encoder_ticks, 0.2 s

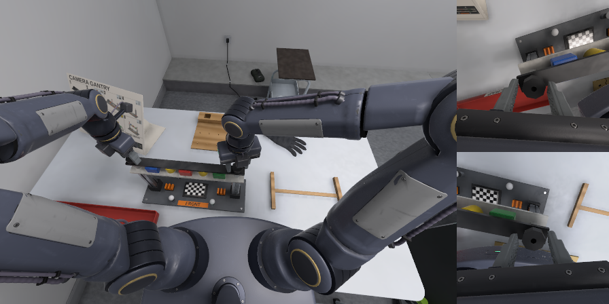R joints -23 21 22 117 -26 60 48, 309 -27 274, 0 0 -100, 21 -98 0, 45. L joints -61 8 -79 116 -13 57 -38, 342 321 274, 0 0 -100, -46 -89 1, 45. Torso joints 539. Base. Head 0 58. Camera 41 1 788, 53 0 -85, 0 -100 0
1790,2292,2301,3378,1755,2736,2600,45,1350,2145,1151,3371,1903,2695,1621,45,539,0,0,2048,2049,2707

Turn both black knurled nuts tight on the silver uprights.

1836,2299,2356,3378,1735,2746,2323,45,1310,2190,1080,3370,1963,2689,1814,45,539,0,0,2048,2050,2706
